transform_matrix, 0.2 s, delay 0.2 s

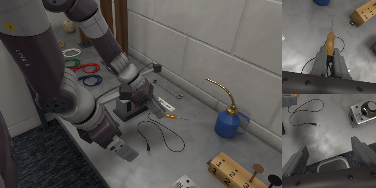R 357 -112 193, 50 -9 -86, -18 -98 0, 94. L 574 -29 99, 37 -58 -73, -72 -68 17, 16. Camera 162 -419 620, 50 60 -62, 78 -63 1
right matrix: 0.850 -0.175 0.496 0.357 -0.151 -0.985 -0.088 -0.112 0.504 0.000 -0.864 0.193; gripper: 0.094
left matrix: 0.595 -0.716 0.365 0.574 -0.460 -0.676 -0.576 -0.029 0.659 0.174 -0.732 0.099; gripper: 0.016

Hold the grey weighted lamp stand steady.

right matrix: 0.850 -0.175 0.497 0.357 -0.152 -0.984 -0.088 -0.112 0.504 0.000 -0.864 0.193
left matrix: 0.695 -0.703 0.147 0.558 -0.447 -0.584 -0.678 0.023 0.563 0.406 -0.720 0.178; gripper: 0.000
